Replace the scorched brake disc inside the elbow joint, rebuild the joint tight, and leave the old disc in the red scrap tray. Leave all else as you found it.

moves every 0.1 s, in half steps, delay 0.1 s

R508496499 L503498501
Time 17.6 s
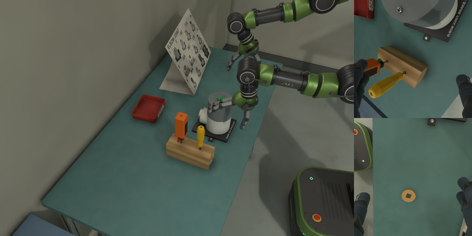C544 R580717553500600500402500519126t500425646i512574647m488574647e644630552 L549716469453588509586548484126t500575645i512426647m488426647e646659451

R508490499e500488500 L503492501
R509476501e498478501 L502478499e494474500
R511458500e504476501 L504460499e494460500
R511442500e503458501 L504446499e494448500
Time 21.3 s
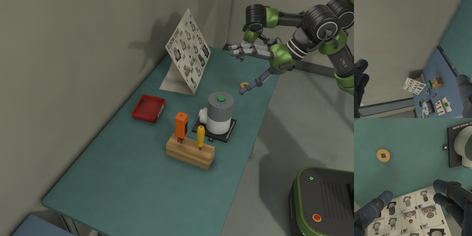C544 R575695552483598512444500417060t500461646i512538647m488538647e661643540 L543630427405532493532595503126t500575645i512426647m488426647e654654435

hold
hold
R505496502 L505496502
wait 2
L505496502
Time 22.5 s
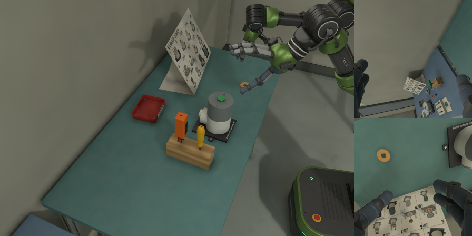C544 R575695551483598512444500417060t500461646i512538647m488538647e661643539 L544629426405531493531595502126t500575645i512426647m488426647e653654434

B520522509
B526530512
B532537514
B537542517
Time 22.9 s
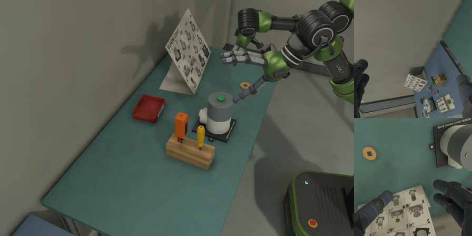C544 R560695536483598511447500415060t500461646i512538647m488538647e646642527 L533629410406532489531595503126t500575645i512426647m488426647e642654421

B540546518
B542549520
B543551520
B543551520
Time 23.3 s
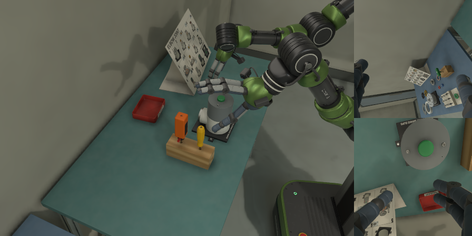C544 R536695508482598510452500413060t500461646i512538647m488538647e623643504 L516629380406532484531595505126t500575645i512426647m488426647e625654398

B542550519
B540547519
L503498503 B537542517
B532537515
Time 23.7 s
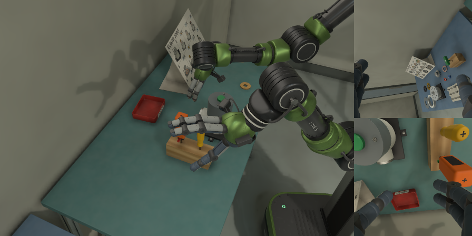C544 R514695479482598510456501410060t500461646i512538647m488538647e602643480 L501630350408532479531595508126t500575645i512426647m488426647e610654375

B527531512
B521523509
B513515506
B506507503
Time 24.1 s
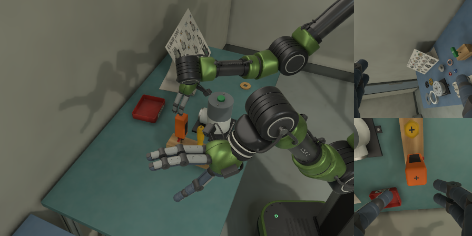C544 R504695463481598509459501409060t500461646i512538647m488538647e591644468 L494630334408532476531595508126t500575645i512426647m488426647e602654363

hold
hold
hold
hold
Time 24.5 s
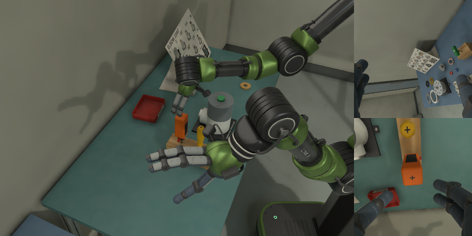C544 R504695464481598509459500409060t500461646i512538647m488538647e591643467 L495629335408531476530595508126t500575645i512426647m488426647e602654362

hold
hold
hold
hold
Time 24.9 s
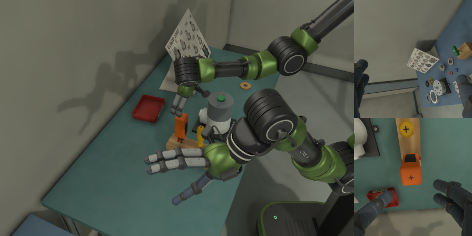C544 R503695463481598509459501409060t500461646i512538647m488538647e590643467 L494630334408532476531595508126t500575645i512426647m488426647e602654362

hold
hold
hold
hold
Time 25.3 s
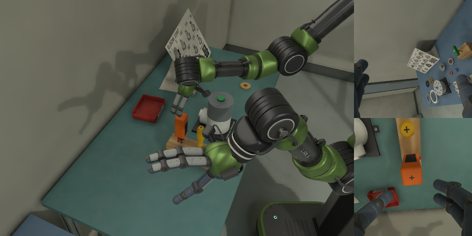C544 R504695464481598509459500409060t500461646i512538647m488538647e591643467 L495629335408532476531595508126t500575645i512426647m488426647e602654362

R503514501
R504532501
R504552501
R504566501500502500500
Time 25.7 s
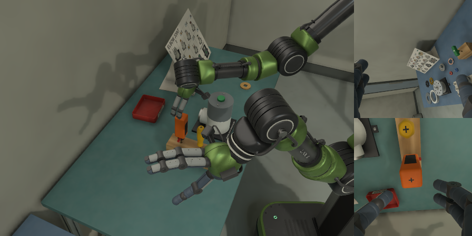C544 R504700463481598509459501409060t500461646i512538647m488538647e591643467 L495629334408532476531595508126t500575645i512426647m488426647e602654362

R504570501
R504570501
R503566501
R503564503
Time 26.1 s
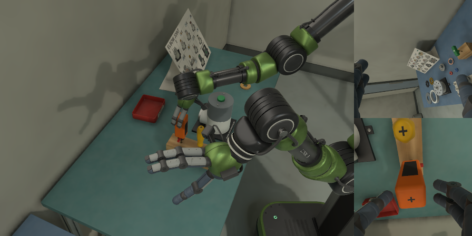C544 R504712463482598509458501409060t500461646i512538647m488538647e589641466 L495629335408532476531595508126t500575645i512426647m488426647e602654362

R503558503
R505548502
R505530502
hold
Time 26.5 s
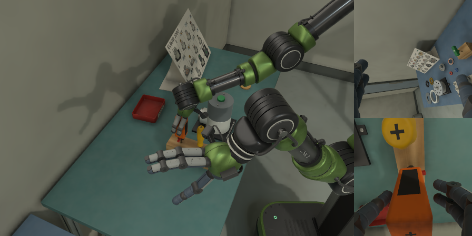C544 R504721463482598509458501409060t500461646i512538647m488538647e585637466 L495629335408532476531595508126t500575645i512426647m488426647e602654362

hold
hold
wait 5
Rt500505500i500495500m500495500
hold
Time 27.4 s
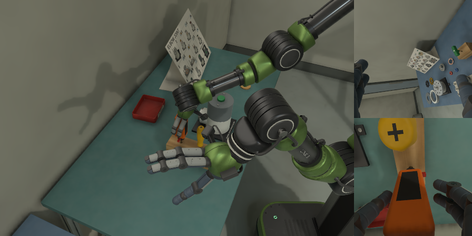C544 R504722463481598509458501409059t500461646i512538647m488538647e585637465 L495629335408532476531595508126t500575645i512426647m488426647e602654362

Rt500505500i500495500m500495500
Rt500505500i500495500m500495500
Rt500505500i500495500m500495500
Rt500505500i500495500m500495500
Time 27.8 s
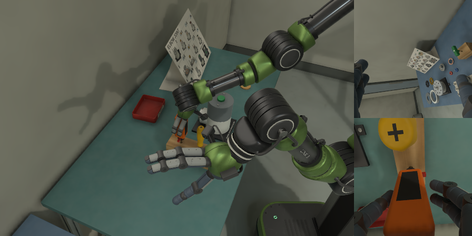C544 R504722463481598509458501409047t500468646i512531647m488531647e585637465 L495629335408532476531595508126t500575645i512426647m488426647e602654362

Rt500501500i500494500m500494500
Ri500494500m500494500
Ri500494500m500494500
Ri500494500m500494500
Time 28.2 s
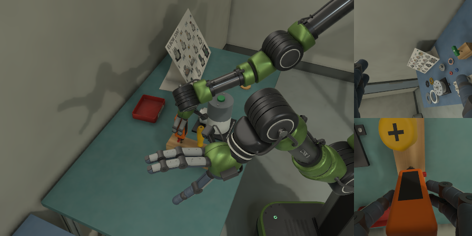C544 R504722463481598509458501409040t500468646i512525647m488525647e585637465 L495629335408532476531595508126t500575645i512426647m488426647e602654362

Rt500509498i500495498m500495498
Rt500525491i500484494m500484494
Rt500538482i500475489m500475489
Rt500539480i500470487m500470487
Rt500537482
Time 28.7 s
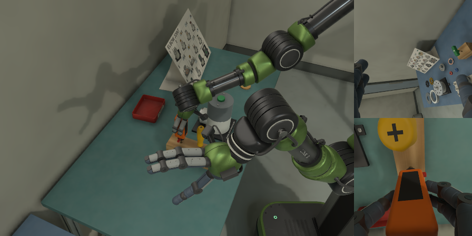C544 R504722463481598509458500409035t500472644i512524646m488524646e585637466 L495629335408532476531595508126t500575645i512426647m488426647e602654362

Ri500469487m500469487
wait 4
R505492502
hold
hold
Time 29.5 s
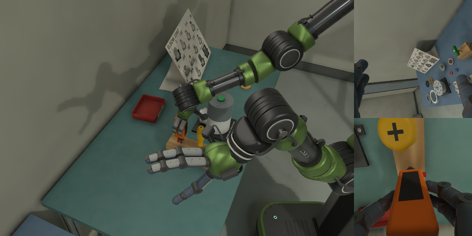C544 R504722463481598509458500409035t500472644i512524646m488524646e586637466 L495629335408532476531595508126t500575645i512426647m488426647e602654362

hold
R505476502
R507456502
R507434502
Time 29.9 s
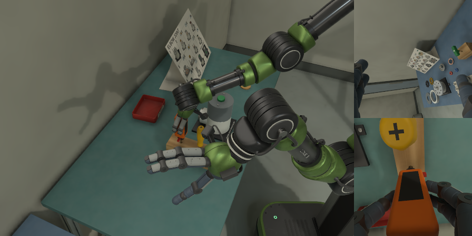C544 R504719463481598509458500409035t500472644i512524646m488524646e587639466 L495629334408532476531595508126t500575645i512426647m488426647e602654362

R507420502
R503410503
R503408509500498500500
R501414538500494500500
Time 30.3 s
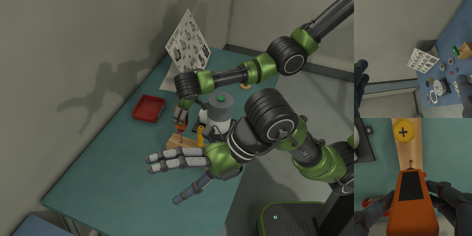C544 R504705463481598509459500409035t500472644i512524646m488524646e591643467 L495629335408532476531595508126t500575645i512426647m488426647e602654362

R500426570500490500500
R501446602500488500500
R505464619500486500500
R515480629500484500500
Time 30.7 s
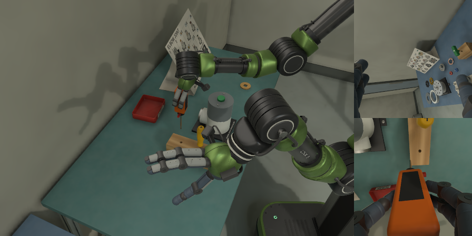C544 R504695478481598507465500406035t500472644i512524646m488524646e594648474 L495629334408532476531595508126t500575645i512426647m488426647e602654362

R522488630500482500500
R535496628500482500500
R548502621500482500500
R566508612500482500500
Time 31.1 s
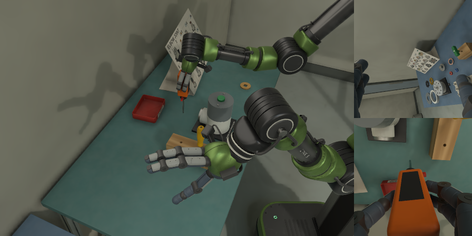C544 R509695500480598504475499403035t500472644i512524646m488524646e601654484 L495629335408532476531595508126t500575645i512426647m488426647e602654362

R578512604500482500500
R591516593500482500500
R601520580500482500500
R610524569500482500500
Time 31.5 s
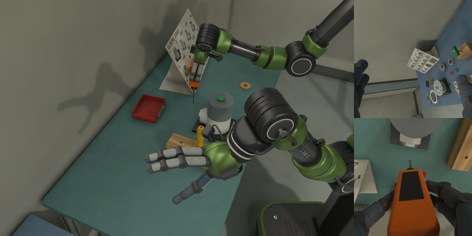C544 R523698516480598501486498401035t500472644i512524646m488524646e616663490 L495629335408532476531595508126t500575645i512426647m488426647e602654362

R613526559500484500500
R607530549500486500500t500536483i500469486m500469486
R596532537500488500500
R575534526500490500500
